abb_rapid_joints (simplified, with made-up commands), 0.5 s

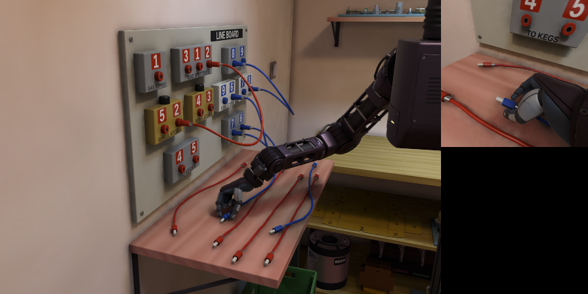R joints 25 34 -51 96 18 -46 76, 516 -74 13, 11 49 -86, 98 -21 0, 12, tips 13 22 105, 13 57 106, 5 36 62, -8 34 55, -18 33 50. Torso joints 821. Base. Camera 298 962 547, 21 -93 -30, -98 -22 0
MoveAbsJ [24.9,33.8,-50.6,95.6,17.5,-45.5,76.2], v10, fine, tool0;
g_MoveTo 12.3;
Set_thumb [13.0,21.7,104.6];
Set_index [13.0,57.0,105.6];
Set_middle [5.1,36.2,62.2];
Set_ring [-8.3,33.8,55.4];
Set_little [-17.8,32.6,50.2];
Set_torso [821.4];
Set_base [0.0,0.0,0.0];

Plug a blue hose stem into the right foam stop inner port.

g_MoveTo 1.2;
Set_thumb [12.0,29.8,104.6];
Set_index [13.0,47.3,105.7];
Set_middle [5.0,36.2,62.3];
Set_ring [-8.3,33.7,55.4];
Set_little [-17.3,32.7,49.7];
Set_base [0.2,-0.1,0.0];
